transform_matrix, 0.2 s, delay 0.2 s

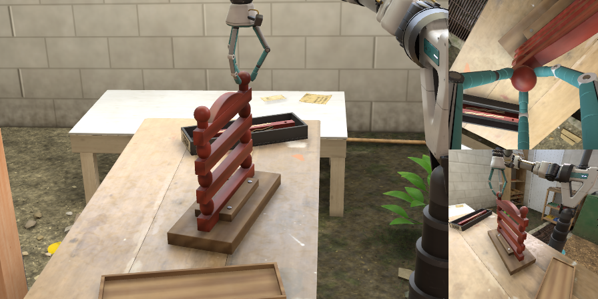R 468 -373 1052, 0 0 -100, 100 0 0, 31, tips 0 -22 198, 20 12 199, -17 10 198. Base. Camera 494 1457 1612, 2 -92 -39, -100 0 -4
matrix: -0.003 1.000 0.003 0.468 1.000 0.003 0.002 -0.373 0.002 0.003 -1.000 1.052; gripper: 0.031; thumb: 0.000 -0.022 0.198; index: 0.020 0.012 0.199; middle: -0.017 0.010 0.198
base: 0.000 0.000 0.000

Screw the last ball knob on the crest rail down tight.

matrix: 0.762 0.647 0.002 0.465 0.647 -0.762 -0.001 -0.373 0.001 0.002 -1.000 1.052; gripper: 0.016; thumb: 0.000 0.003 0.189; index: -0.016 -0.010 0.182; middle: 0.013 -0.009 0.184
